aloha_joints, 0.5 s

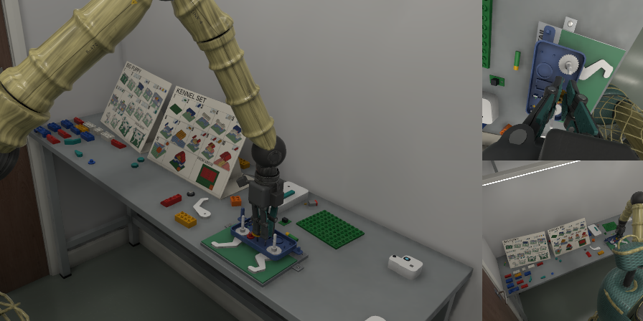R joints 145 31 -36 109 -1 -26 64, 515 -679 77, 0 0 -100, -95 33 0, 11. Torso joints 633. Base. Camera -466 -1082 781, 81 40 -43, 45 -89 3
[2.534, 0.533, -0.626, 1.899, -0.010, -0.460, 1.114, 0.10, 0.633, 0.000, 0.000, 0.000]

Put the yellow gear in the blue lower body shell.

[2.515, 0.542, -0.616, 1.894, -0.008, -0.447, 1.113, 0.05, 0.633, 0.000, 0.000, 0.000]
